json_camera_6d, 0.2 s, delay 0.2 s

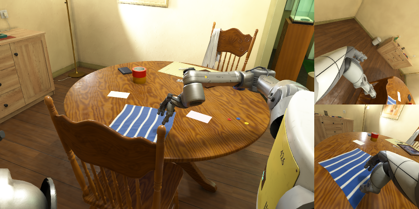R 24 59 1075, -45 78 44, -13 -54 83, 56, tips 13 15 134, 25 87 135, 6 86 135, -11 44 71. L -273 63 306, -4 -16 99, 90 -43 -3, 104, tips 9 10 133, 25 -112 135, 7 -113 135, -11 -113 131. Camera 680, 4 -87 -49
{"right": {"position": [0.024, 0.059, 1.075], "rotation": [-0.885, -0.311, -0.346, -0.133, -0.545, 0.828], "gripper": 0.056, "thumb": [0.013, 0.015, 0.134], "index": [0.025, 0.087, 0.135], "middle": [0.006, 0.086, 0.135], "ring": [-0.011, 0.044, 0.071]}, "left": {"position": [-0.273, 0.063, 0.306], "rotation": [-0.435, -0.887, -0.158, 0.900, -0.435, -0.035], "gripper": 0.104, "thumb": [0.009, 0.010, 0.133], "index": [0.025, -0.112, 0.135], "middle": [0.007, -0.113, 0.135], "ring": [-0.011, -0.113, 0.131]}}

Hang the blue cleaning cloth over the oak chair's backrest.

{"right": {"position": [0.013, 0.115, 1.094], "rotation": [-0.893, -0.302, -0.332, -0.121, -0.550, 0.826], "gripper": 0.056, "thumb": [0.012, 0.014, 0.134], "index": [0.026, 0.087, 0.135], "middle": [0.006, 0.086, 0.135], "ring": [-0.011, 0.044, 0.071]}, "left": {"position": [-0.273, 0.063, 0.306], "rotation": [-0.434, -0.887, -0.158, 0.900, -0.434, -0.036], "gripper": 0.104, "thumb": [0.009, 0.010, 0.133], "index": [0.025, -0.112, 0.135], "middle": [0.007, -0.113, 0.135], "ring": [-0.011, -0.113, 0.131]}}
